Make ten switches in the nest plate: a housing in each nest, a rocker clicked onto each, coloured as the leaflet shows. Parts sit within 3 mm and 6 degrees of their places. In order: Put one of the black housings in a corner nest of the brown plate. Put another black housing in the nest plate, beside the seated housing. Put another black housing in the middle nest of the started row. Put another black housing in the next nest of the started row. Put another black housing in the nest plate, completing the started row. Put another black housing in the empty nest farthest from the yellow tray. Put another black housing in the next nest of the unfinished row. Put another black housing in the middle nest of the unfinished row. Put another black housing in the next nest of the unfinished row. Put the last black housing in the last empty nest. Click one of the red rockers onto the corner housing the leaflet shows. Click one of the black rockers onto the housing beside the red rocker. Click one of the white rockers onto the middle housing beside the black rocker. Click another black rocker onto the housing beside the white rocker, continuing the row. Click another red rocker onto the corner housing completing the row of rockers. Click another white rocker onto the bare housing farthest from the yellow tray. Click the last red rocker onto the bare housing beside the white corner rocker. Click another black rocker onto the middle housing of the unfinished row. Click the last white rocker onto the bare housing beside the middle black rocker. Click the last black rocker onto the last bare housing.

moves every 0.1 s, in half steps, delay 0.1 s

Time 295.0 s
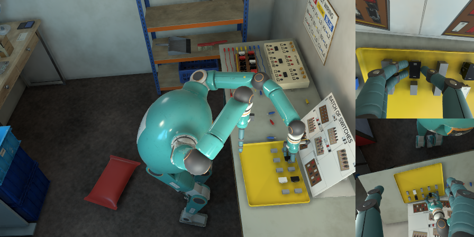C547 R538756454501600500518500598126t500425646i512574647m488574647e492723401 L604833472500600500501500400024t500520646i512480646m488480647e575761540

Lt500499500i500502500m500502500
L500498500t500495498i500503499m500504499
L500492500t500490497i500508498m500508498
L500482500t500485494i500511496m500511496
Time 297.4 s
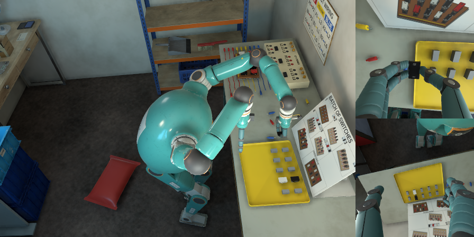C547 R538756454501600500518500598126t500425646i512574647m488574647e492723401 L599820505501600505499505400017t500516644i512482646m488482646e576745568

L482500628507502501500
L482500628507502501500
L482500626507502501500e460492601
L482500626507502501500
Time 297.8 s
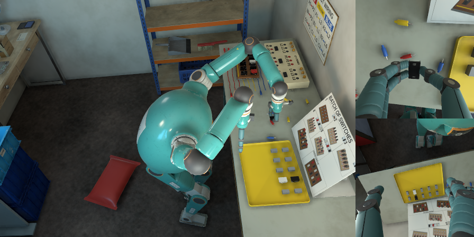C547 R538757454501600500518500598126t500425646i512574647m488574647e492723401 L595820533501600509498509400017t500516644i512482646m488482646e571744593

L481498625507500501500
L482500626509500500500
L482500626509502500500
L481500629507502501500
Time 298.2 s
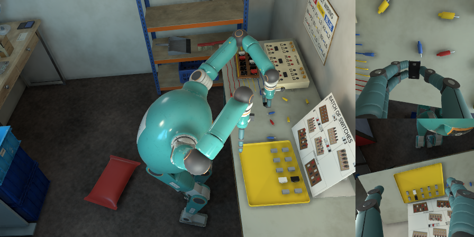C547 R538756454501600500518500598126t500425646i512574647m488574647e492723401 L591820560501599514497514401017t500516644i512482646m488482646e560745614

L482500626507502501500
L482500626507502501500
L482500626507502501500
L482500626509500500500
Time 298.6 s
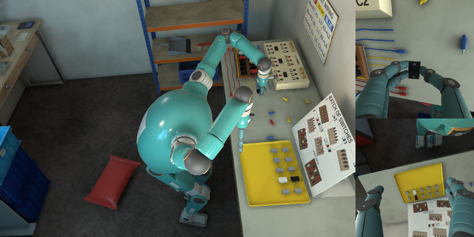C547 R538756454501600500518500598126t500425646i512574647m488574647e492723401 L587820588501598518496518402017t500516644i512482646m488482646e543751633

L482500626509500500500
L482500626507502501500e414538542
L482500626506502499500e416542534
L482500626506502499500
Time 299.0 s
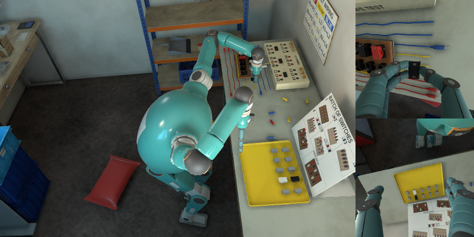C547 R538757454501600500518500598126t500425646i512574647m488574647e492723401 L583820615501597522495522403017t500516644i512482646m488482646e524759644

L479500625509502500500
L480500627509502500500
L482500626509502500500e447522507
L482500622e457520504
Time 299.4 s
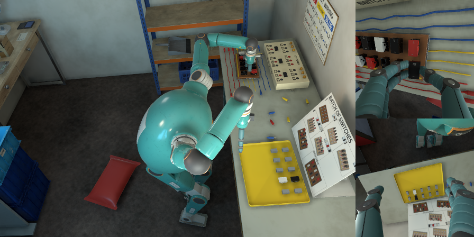C547 R538756454501600500518500598126t500425646i512574647m488574647e492723401 L579820642502596527494527404017t500516644i512482646m488482646e508766648

L483500612506500499500e465516502
L488500587506500499500e476508501
L492504558
L497512529504502500500
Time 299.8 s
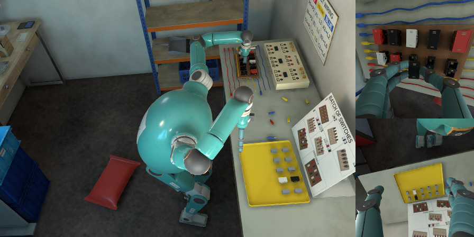C547 R538756454501600500518500598126t500425646i512574647m488574647e492723401 L575820664502595530493530405017t500516644i512482646m488482646e500769649

L498522510
L501520502
L500514500
hold
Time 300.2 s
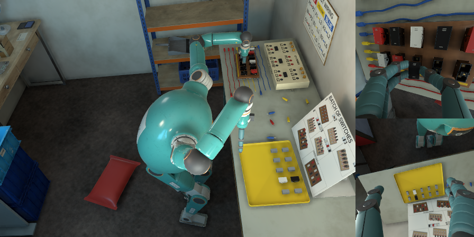C547 R538756454501600500518500598126t500425646i512574647m488574647e492723401 L575824666502595532493532405017t500516644i512482646m488482646e499769649

hold
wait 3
L500502500499498498500t500473486i500524489m500524489
L500506500
L500508500
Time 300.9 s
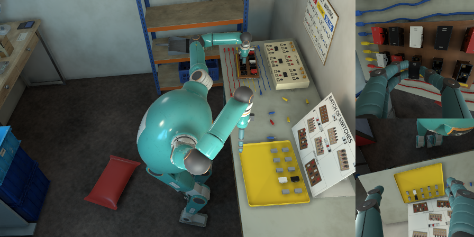C547 R538756454501600500518500598126t500425646i512574647m488574647e492723401 L575824666502595532493532405017t500516644i512482646m488482646e499769649

L500510500
L500508500
L500506500
L501502502499500498500
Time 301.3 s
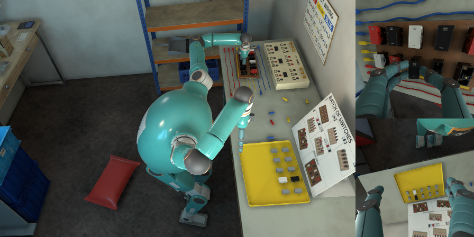C547 R538756454501600500518500598126t500425646i512574647m488574647e492723401 L575826666502595531494531405017t500516644i512482646m488483646e499769649

hold
L500500504494500501500
L500500504487500502500e503510501
L501500506480500501500
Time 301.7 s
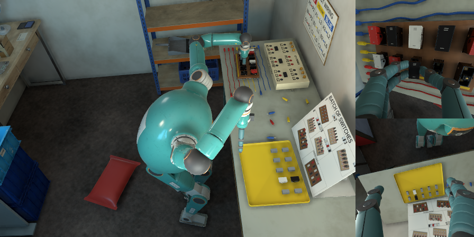C547 R538756454501600500518500598126t500425646i512574647m488574647e492723401 L575826667503595530494530405017t500516644i512482646m488483646e499769649

L500500509473500500500
L500502509472500503500
L501504506476500501500
L501506502485500501500
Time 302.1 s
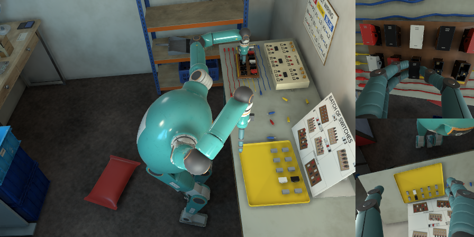C547 R538756454501600500518500598126t500425646i512574647m488574647e492723401 L575827668501599512493512401017t500516644i512482646m488483646e501771649

L500508500491500500500
L500506500496500500500
hold
hold
